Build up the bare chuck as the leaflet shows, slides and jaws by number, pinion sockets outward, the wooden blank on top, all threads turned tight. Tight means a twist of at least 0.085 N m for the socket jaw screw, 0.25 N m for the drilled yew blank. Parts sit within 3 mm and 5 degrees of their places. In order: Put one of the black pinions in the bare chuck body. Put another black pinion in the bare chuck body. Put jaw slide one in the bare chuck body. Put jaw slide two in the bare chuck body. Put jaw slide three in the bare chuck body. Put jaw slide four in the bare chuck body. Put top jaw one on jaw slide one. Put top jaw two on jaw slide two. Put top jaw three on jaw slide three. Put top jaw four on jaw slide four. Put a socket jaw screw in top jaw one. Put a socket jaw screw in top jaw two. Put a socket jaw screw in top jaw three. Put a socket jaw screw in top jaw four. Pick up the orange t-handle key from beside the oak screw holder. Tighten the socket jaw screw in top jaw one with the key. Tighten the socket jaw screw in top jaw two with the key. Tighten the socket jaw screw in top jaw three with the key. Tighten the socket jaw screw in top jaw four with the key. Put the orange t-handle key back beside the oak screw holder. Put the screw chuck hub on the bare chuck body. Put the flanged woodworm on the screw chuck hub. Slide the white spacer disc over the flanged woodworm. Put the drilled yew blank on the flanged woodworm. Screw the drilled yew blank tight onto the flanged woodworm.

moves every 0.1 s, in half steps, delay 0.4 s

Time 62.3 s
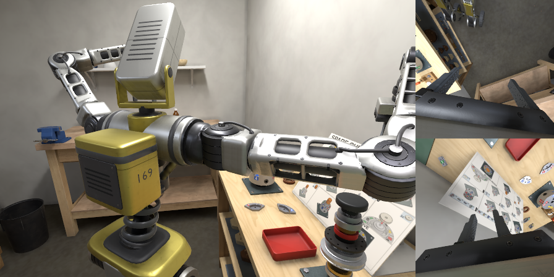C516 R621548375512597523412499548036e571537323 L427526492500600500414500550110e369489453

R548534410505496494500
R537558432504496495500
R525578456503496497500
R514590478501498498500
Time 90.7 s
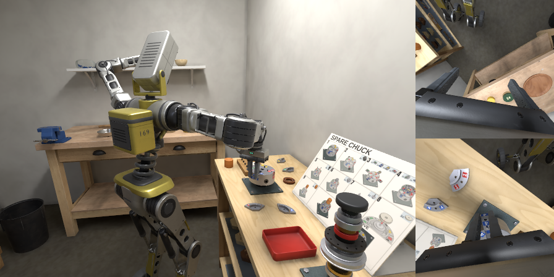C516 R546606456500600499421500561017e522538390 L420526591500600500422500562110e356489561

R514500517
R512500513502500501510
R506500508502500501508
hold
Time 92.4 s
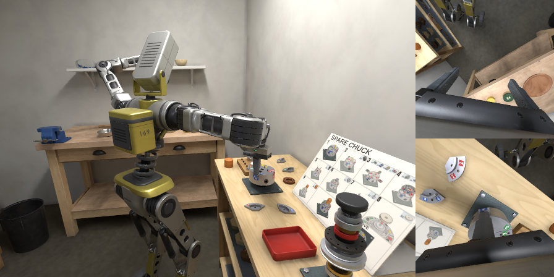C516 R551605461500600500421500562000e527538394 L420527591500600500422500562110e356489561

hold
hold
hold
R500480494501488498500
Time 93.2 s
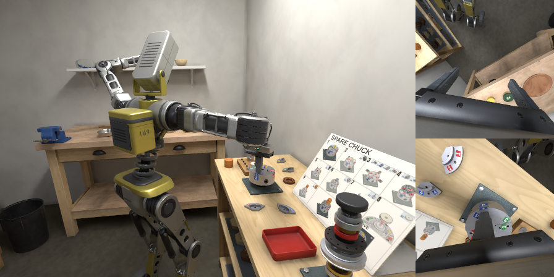C516 R554604465499600500421499561000e532539398 L420527591500600500422500562110e356489561

R477500425500388500523e420498455
R477502425499388502500e420496461
R479506426499388502500e419492465
R479520429500388500500e421492472
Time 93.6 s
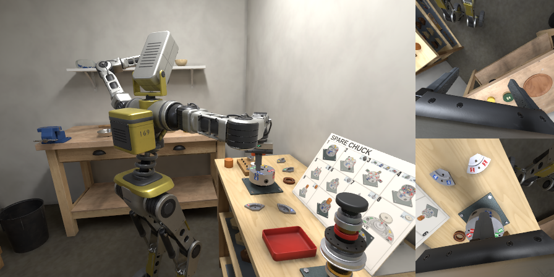C516 R551598454500600500400500505000e519539388 L420526591500600500422500562110e356488561

R481534436500390500500e433492480
R483554449498396499500e454492489
R489572461498406499500e474494493
R494572476500430500500
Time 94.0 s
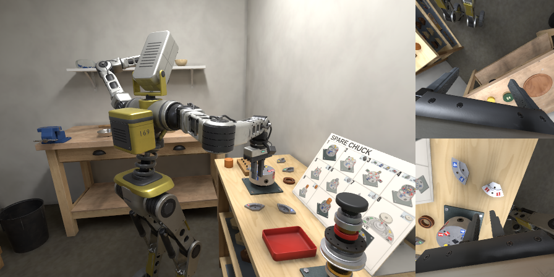C516 R547599440500600500421500438023e506538382 L420527591500600500422500562110e356489561

R498556490500456500500
R498532499500480500500
R500512500500494500500
hold
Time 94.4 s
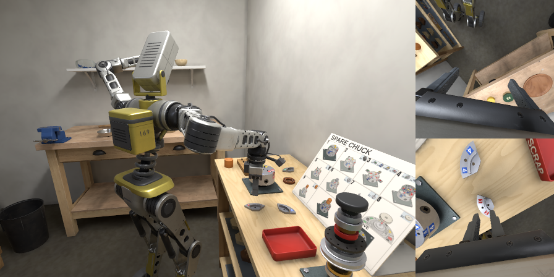C516 R543612430500600500481500402023e496537379 L420527591500600500422500562110e356489561

hold
R502510501500498500500
R502520504498494499500
R502526504
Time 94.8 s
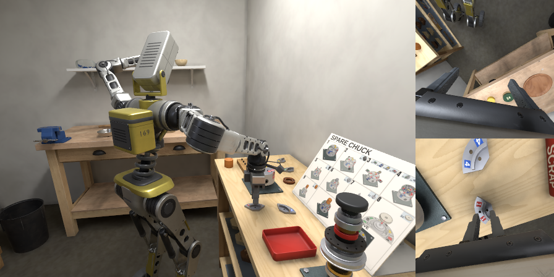C516 R543618429500600500494500400023e498536380 L420527591500600500422500562110e356489561

R500524500e507510501
R500514500
R500504500
hold
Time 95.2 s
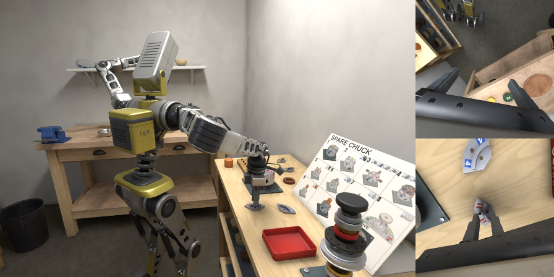C516 R543622430500600499497499400023e500537380 L420527591500600500422500562110e356489561

hold
R500500500500500500477
hold
hold
hold
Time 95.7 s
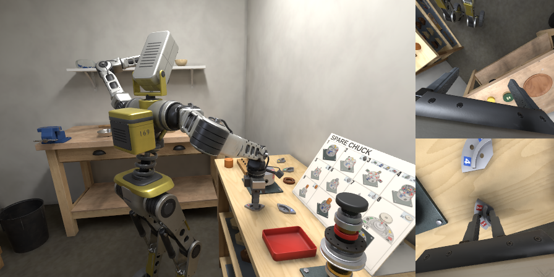C516 R544623430500600500497500400023e500538380 L420527591500600500422500562110e356489561

R500486500500504500500
R500460500500510500500
R500430500500518500500e471492494
R500406500500528500500e467492493 Le502500501
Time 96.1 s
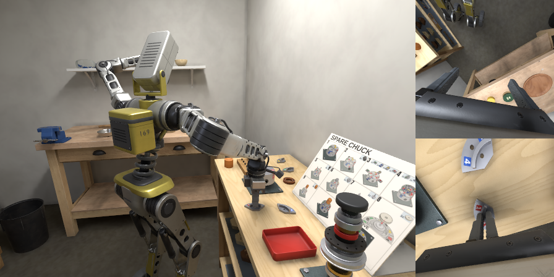C516 R544623430500600500497500400007e500538380 L420527591500600500422500562110e356489561

R505396510500546500500e484494497 Le502500501
R515398526500566500500e513498503
R528418545502584501500e551500512 Le500500500
R537446561502600501500e578504520
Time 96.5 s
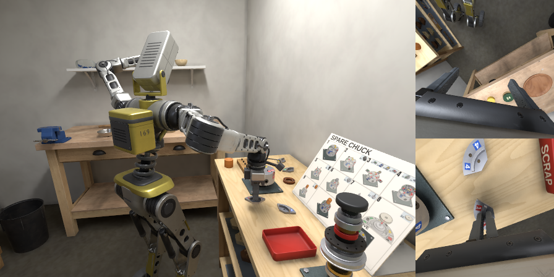C516 R544610430501600500484500401007e495536379 L420527591500600500422500562110e356489561

R547472572500608500500e598498534
R547490577500608500500e598504539
R547498580500608500500
R550498580501610498500
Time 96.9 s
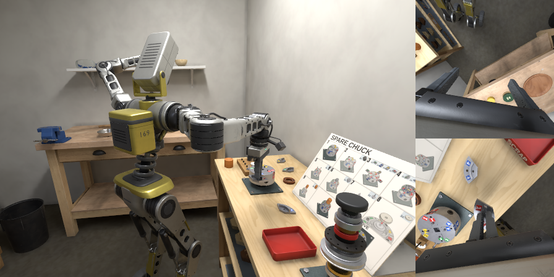C516 R547593436500600500440500420007e499536380 L420526591500600500422500562110e357489561

R549502579501610498500
R547502577501610498500
R537512564500592500500
R523526538500562500500
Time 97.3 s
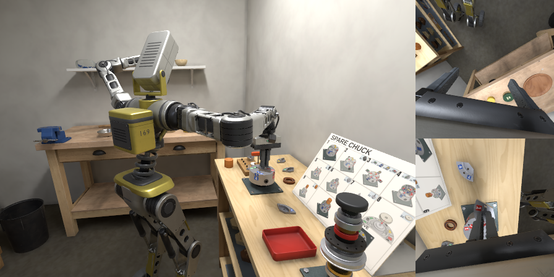C516 R557591452500600499401500487007e519536388 L420526591500600500422500562110e356488561

R508528515501532498500
R503516503501514498500
hold
hold
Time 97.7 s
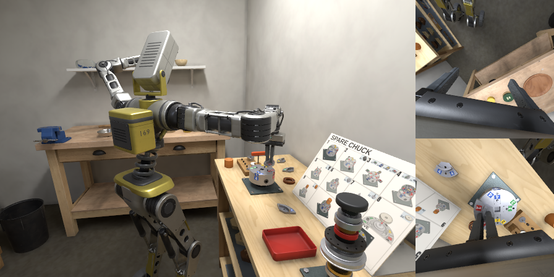C516 R566594468500600500418500557007e536538402 L420527591500600500422500562110e356489561

hold
R498510499
R498522499500502500500
R498522499
R500514500500502500500
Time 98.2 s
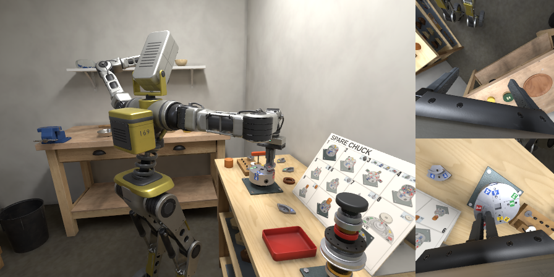C516 R567597468500600500422500562007e537538403 L420527591500600500422500562110e356489561

R500512500
R499512502
R499508502
hold
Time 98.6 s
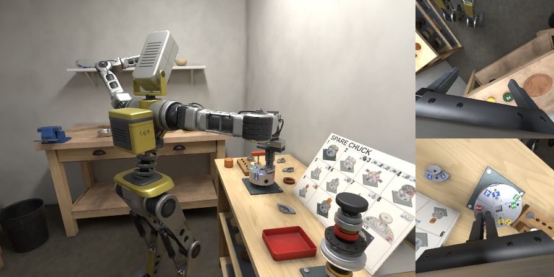C516 R567600468500600500422500563007e537538403 L420527591500600500422500562110e356489561

hold
R498502499500500500510
R498502499500500500507
hold
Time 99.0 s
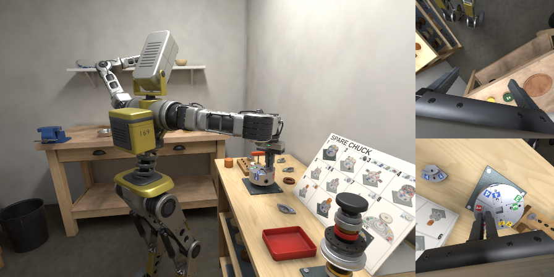C516 R567602468500600500423500563007e537538403 L420527591500600500422500562110e356488561

hold
R502488501
R503468503
R515462526503500497500
R533474563505500494500
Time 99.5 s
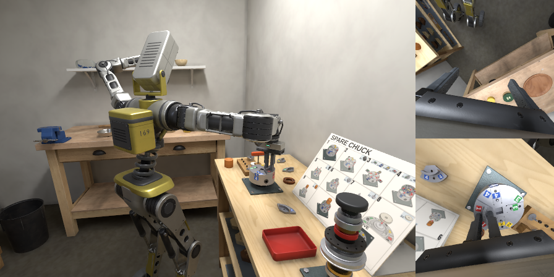C516 R566602468500600500423500563014e537538403 L420527591500600500422500562110e356489561

R550488593509500492509
R555496605509502492500
R555500605509502492500
R555500605511500491500e543506585
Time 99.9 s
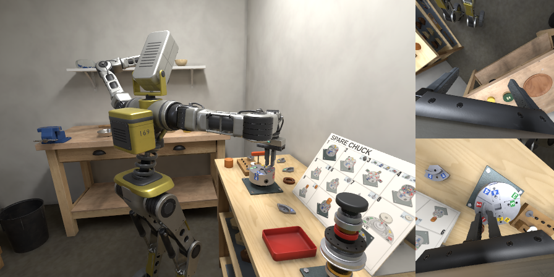C516 R568597470501600501423500563014e538538404 L420526591500600500422500562110e356489561

R556500606511500491500
R558498608511500491500
R556500606511500491500
R558500605511502491500
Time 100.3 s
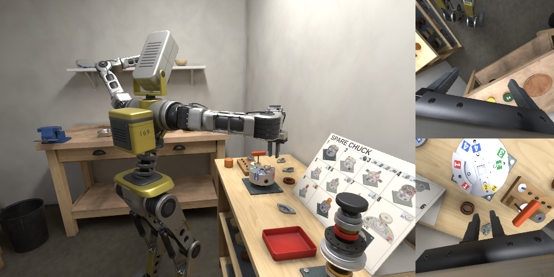C516 R578596491506600507423500564023e548541420 L420527591500600500422500562110e356489561

R556502604512502489500
R555504602512500489500e505500599
R553518595511500491500
R547536583509502489500
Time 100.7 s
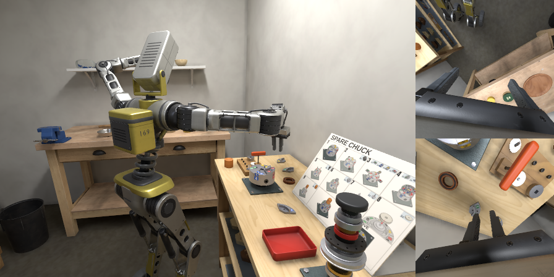C516 R592596516512598515423500564023e555543444 L420527591500600500422500562110e356489561

R534560561509502489500
R524576539511500491500
R513576519508500494500
R508566507504500495500
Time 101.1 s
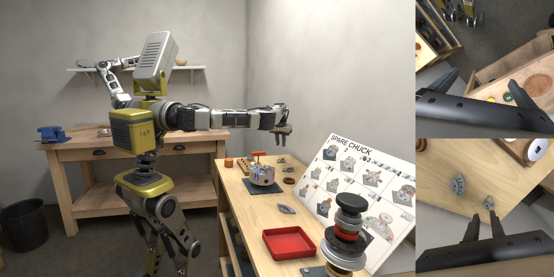C516 R602598537518596522424499565023e555545465 L420527591500600500422500562110e356489561

R504544501503500497500
R501520498
R500504500501500498500
hold
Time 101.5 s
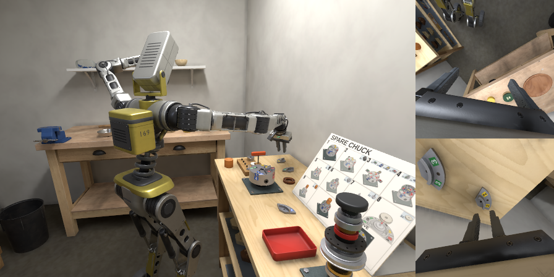C516 R606613545523593527424500565023e552552471 L420526591500600500422500562110e356489561

hold
R500512500
R500522500
R500530500
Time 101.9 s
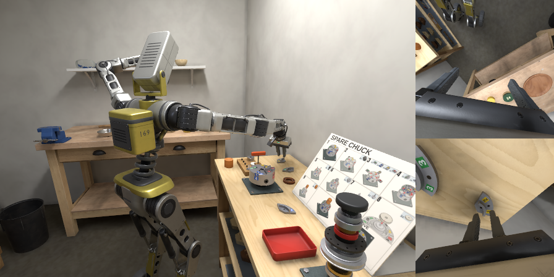C516 R607617545524593528424500565023e552554471 L420527591500600500422500562110e356489561

R500528500
R500518500
hold
hold
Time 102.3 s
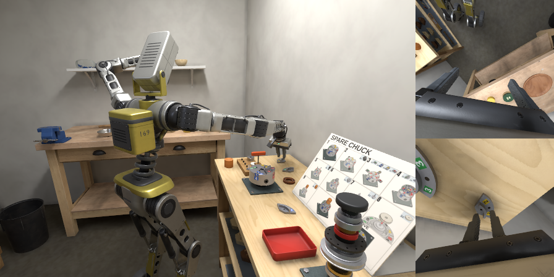C516 R607619545524593528424500565023e552555471 L420527591500600500422500562110e356489561

hold
R500500500500500500477
hold
hold
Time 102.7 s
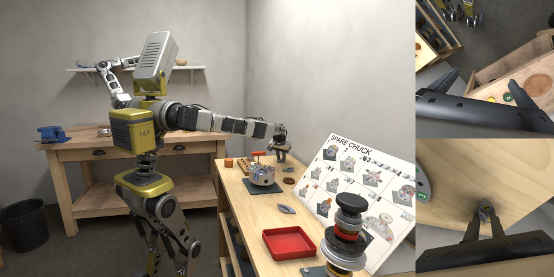C516 R607623545524593528424500565023e551557473 L420527591500600500422500562110e356489561

hold
R500486500500502500500
R500462500500506500500
R502428501500512500500
R501404498500516500500e512452486
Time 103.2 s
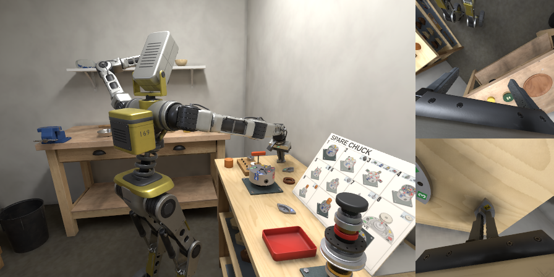C516 R607623545524593528424500565007e551557473 L420527591500600500422500562110e356489561

R498392493500522500500e513442482
R492390482500530500500
R477404465500538500500
R461424438500548500500
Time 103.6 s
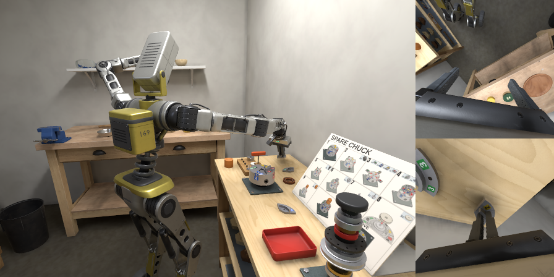C516 R607613545526593527428500570007e552553471 L420527591500600500422500562110e356489561

R448454413500556500500
R439478403500558500500
R434496399499558502500
R431502396499558502500e494496421
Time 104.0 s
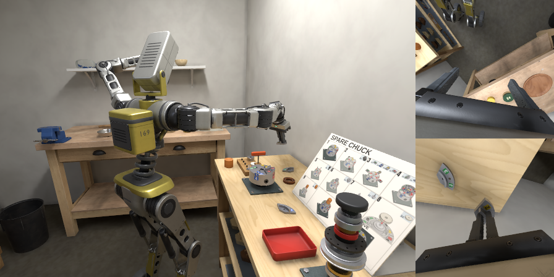C516 R604591539532593520447500585007e555542465 L420527591500600500422500562110e356489561

R431502393499558502500e490494423
R431502393500558500500e486496427
R431502396499556502500
R431504399499556502500
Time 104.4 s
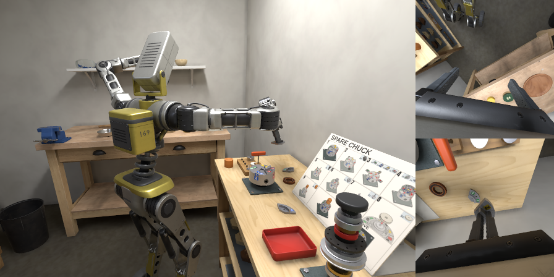C516 R591587519538593505486500599007e556540447 L420527591500600500422500562110e356489561

R433510403500556503500
R438518410500556500500
R454532434499546502500
R478546468499528502500
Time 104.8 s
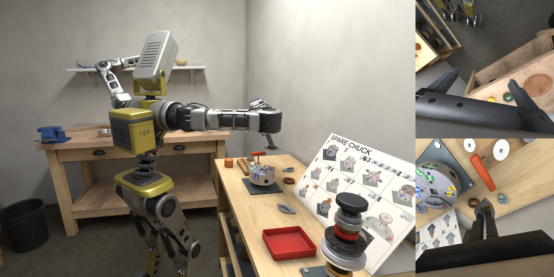C516 R577587496537592490527500596007e553539432 L420527591500600500422500562110e356489561

R492542491499514502500
R498522499
hold
hold
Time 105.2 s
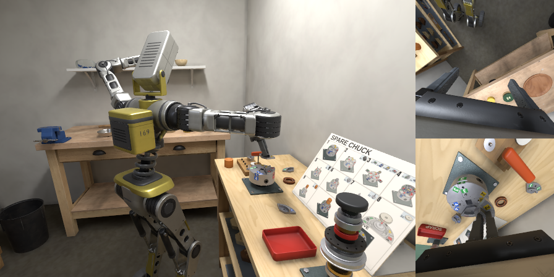C516 R566592480531593478559500581007e549540421 L420526591500600500422500562110e356489561

hold
R500510503499492502500
R500520506497486503500
R499520504497488503500
R499514502
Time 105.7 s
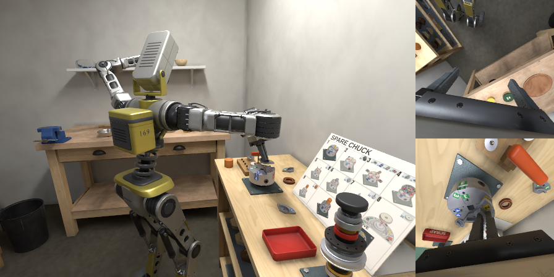C516 R565596480530593476562500578007e549541421 L420527591500600500422500562110e356489561

R500512500
R500512500
R500508500
hold
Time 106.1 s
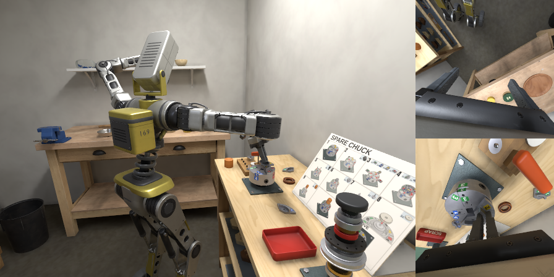C516 R565599480530593477557502582007e549542421 L420527591500600500422500562110e356489561

hold
R498500499500500500510
R498500499500500500507
R500496500
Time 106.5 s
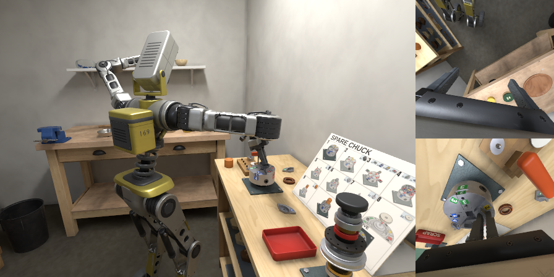C516 R565602480530593477556502583007e549542421 L420527591500600500422500562110e356489561

R503478503500498500500
R511460509502492501500
R542464534505474504500
R577482558505456507509
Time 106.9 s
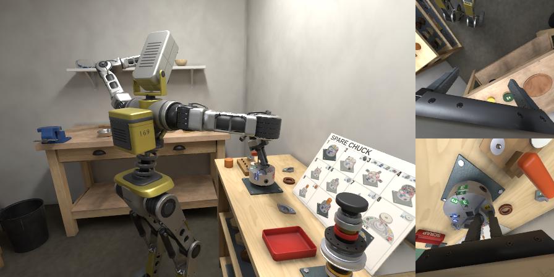C516 R565602480530593477556502583015e549542421 L420527591500600500422500562110e356489561

R598494573503446508500e520494544
R602500577503446508500
R602500577503446508500
R598508573502444510500
